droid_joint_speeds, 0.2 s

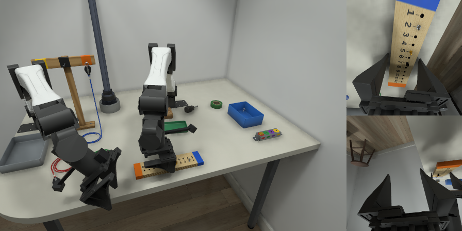R joints 22 51 53 42 62 -48, 586 -32 53, 28 62 -73, -96 25 -15, 75. L joints 23 43 68 68 90 -69, 482 169 20, 2 0 -100, 100 -3 2, 75. Camera 983 15 536, -81 27 -53, 31 95 0

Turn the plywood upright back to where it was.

[0.00, 0.00, 0.00, 0.00, 0.00, 0.00, 0.00, 0.00, 0.01, 0.01, 0.01, 0.00, 0.00, 0.34]
